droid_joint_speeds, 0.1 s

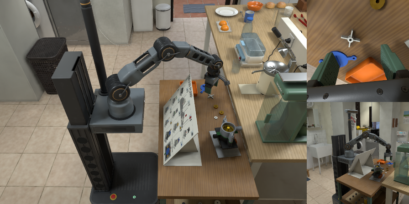R joints -20 50 73 0 56 56, 594 195 978, 2 1 -100, -58 -81 -2, 77. Torso joints 585. Base. Camera 301 -969 1964, -4 72 -69, 100 2 -4

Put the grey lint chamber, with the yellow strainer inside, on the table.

[0.43, -0.30, 0.22, 0.01, 0.07, -0.44, 0.06, 0.000, 0.000, 0.000, 0.00]
